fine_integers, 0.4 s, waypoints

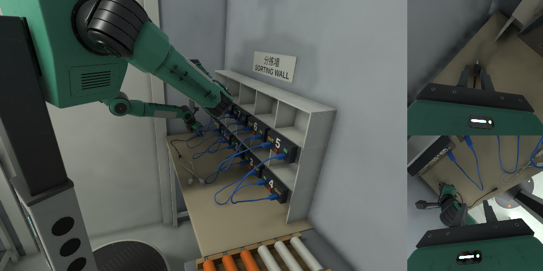R 597 0 254, -1 1 -100, -83 -56 0, 38. L 755 84 19, 56 -3 -83, -6 -100 0, 26. Base. Camera -240 -762 605, 71 57 -42, 63 -77 1
59742,6,25354,-27737,14713,152,3783,75535,8430,1857,29862,-923,9221,2588,0,0,0

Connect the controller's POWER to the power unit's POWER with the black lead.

59676,28,25384,-27739,14716,153,3783,75924,8386,1320,29856,-930,9219,2588,-4,0,3
